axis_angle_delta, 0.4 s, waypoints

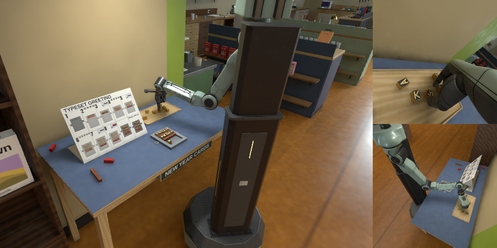R 469 447 52, 4 0 -100, 100 -5 4, 17, tips 20 31 149, 20 82 150, 8 52 89, -13 48 79. Base. Camera -1082 460 835, 85 -12 -51, -11 -99 4

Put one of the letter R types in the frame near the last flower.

position: 0.0 0.0 -0.4; rotation: 0.30 -0.94 0.18 0.4; gripper: 1.3; thumb: 0.0 0.3 0.0; index: 0.0 -0.3 0.0; middle: 0.0 0.0 0.0; ring: 0.0 0.0 0.0
base: 0.0 0.0 0.0
